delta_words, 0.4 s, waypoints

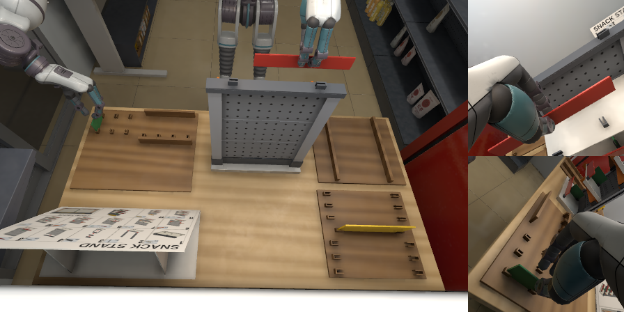R -446 691 520, 2 96 -26, 100 -3 0, 15, tips 22 40 153, 30 76 155, 6 76 155. L 186 410 481, 0 98 -20, 1 20 98, 0, tips 21 -48 153, 29 -67 154, 5 -68 154. Base. Camera 1639, 4 89 46, 100 -4 0

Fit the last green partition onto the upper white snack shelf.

R right 0 tipaway 0 close 1t500500500i500500500m500500500 L left 72 down 34 away 16 tipaway 0t501483494i500510496m501505498 B500500500
